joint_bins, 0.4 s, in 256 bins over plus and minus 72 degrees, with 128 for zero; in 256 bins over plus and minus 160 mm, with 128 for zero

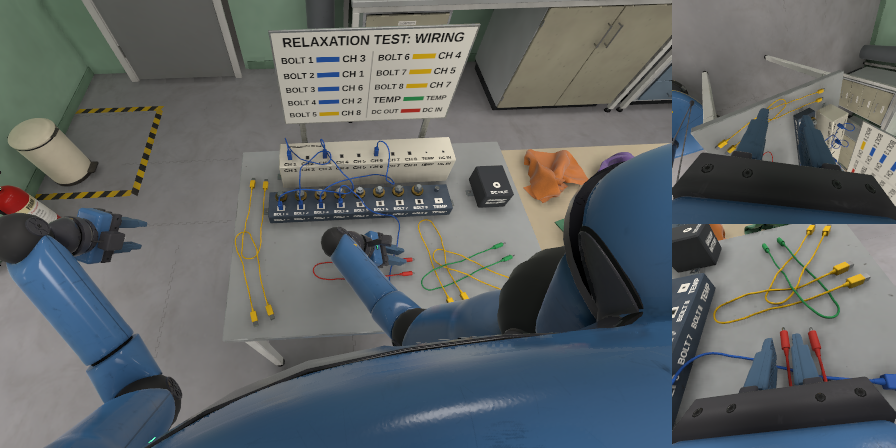R joints -10 5 68 -49 -100 -61, 385 -330 887, -22 -79 -57, -96 27 0, 23. L joints 17 14 112 26 -106 -134, 556 266 1124, 40 -32 -86, 67 -54 51, 40. Torso joints 838. Base. Head -21 60. Camera 93 -23 1747, 46 -18 -87, -36 -93 0

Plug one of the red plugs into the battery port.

133 128 123 127 135 129 62 128 128 128 128 128 128 108 128 128 128 128 128 128
